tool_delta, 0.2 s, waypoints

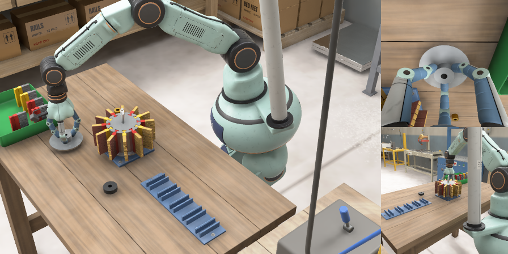R -426 1087 1407, 1 100 0, -15 0 99, 34, tips 0 -25 146, 21 11 146, -22 13 146. Base. Camera 1120, 0 60 80, 100 0 0

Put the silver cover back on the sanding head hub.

R480497420500500500485t500517492i479490489m522485488 B500500500
